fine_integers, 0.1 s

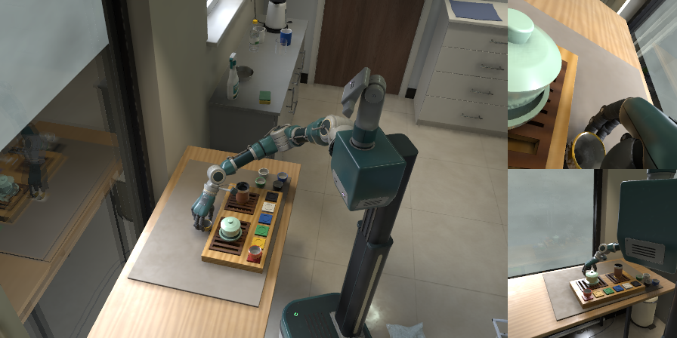R 530 -285 44, 0 1 -100, 72 70 1, 43, tips 15 17 124, 24 76 126, 6 75 126, -10 40 66, -21 39 60. Base. Camera 703 1066 1538, -20 -73 -66, -97 23 4
53005,-28457,4378,12204,28947,152,4336,1479,1716,12430,2386,7595,12558,586,7509,12553,-977,3985,6625,-2149,3925,5984,0,0,0

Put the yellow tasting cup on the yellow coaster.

53000,-28455,4369,12229,28954,140,3421,1579,2916,12230,2286,7195,12458,586,7109,12353,-977,4085,6425,-2149,3925,5884,-15,-6,1
